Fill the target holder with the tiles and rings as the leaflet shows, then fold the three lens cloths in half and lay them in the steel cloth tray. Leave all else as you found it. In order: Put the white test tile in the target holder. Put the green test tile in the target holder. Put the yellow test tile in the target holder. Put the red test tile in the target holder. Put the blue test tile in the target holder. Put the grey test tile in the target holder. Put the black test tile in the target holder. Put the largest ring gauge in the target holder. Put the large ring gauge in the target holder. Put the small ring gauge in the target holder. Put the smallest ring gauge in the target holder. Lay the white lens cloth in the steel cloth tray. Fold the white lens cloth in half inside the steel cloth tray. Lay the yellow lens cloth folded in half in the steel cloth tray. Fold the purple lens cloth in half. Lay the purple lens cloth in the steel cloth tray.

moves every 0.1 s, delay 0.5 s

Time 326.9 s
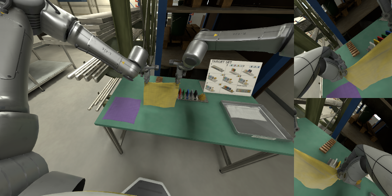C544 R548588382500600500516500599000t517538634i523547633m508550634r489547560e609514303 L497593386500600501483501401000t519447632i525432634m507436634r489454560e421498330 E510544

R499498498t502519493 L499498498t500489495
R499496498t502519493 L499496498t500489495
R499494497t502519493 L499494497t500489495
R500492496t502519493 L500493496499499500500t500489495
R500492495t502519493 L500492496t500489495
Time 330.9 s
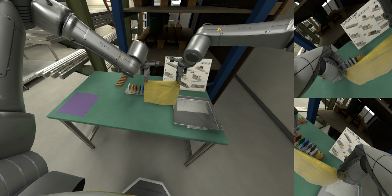C544 R547583380500600500516500599000t517538634i523547633m508550634r489547560e610511302 L497588384500600500484500401000t519447632i525432634m507436634r489454560e420495327 E510544

Rt502519493 Lt500489495 B501449500
Rt502519493 Lt500489495 B501455500
Rt502519493 Lt500489495 B500461500
Rt502519493 Lt500489495 B500467499
Rt502519493 Lt500489495 B500473499
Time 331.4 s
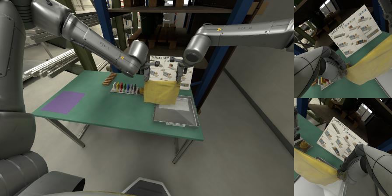C544 R547583380500600500516500599000t517538634i523547633m508550634r489547560e612511302 L497588384500600500484500401000t519447632i525432634m507436634r489454560e422495327 E510544

R498498499t502519493 Lt500489495 B500479500
Rt502519493 Lt500489495 B500486500
Rt502519493 Lt500489495 B501493500
Rt502519493 Lt500489495
Rt502519493 Lt500489495
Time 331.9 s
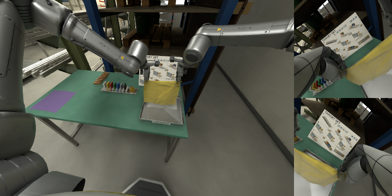C544 R547583380500600500516500599000t517538634i523547633m508550634r489547560e609511302 L497588384500600500484500401000t519447632i525432634m507436634r489454560e419495327 E510544

Rt502519493 Lt500489495
Rt502519493 Lt500489495
Rt502519493 Lt500489495
Rt502519493 Lt500489495
Rt502519493 Lt500489495
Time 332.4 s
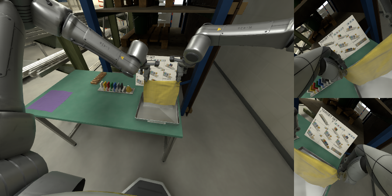C544 R547583380500600500516500599000t517538634i523547633m508550634r489547560e610511302 L497588384500600500484500401000t519447632i525432634m507436634r489454560e419495327 E510544

Rt502519493 Lt500489495
Rt502519493 Lt500489495
Rt502519493 Lt500489495
Rt502519493 Lt500489495
Rt502519493 Lt500489495
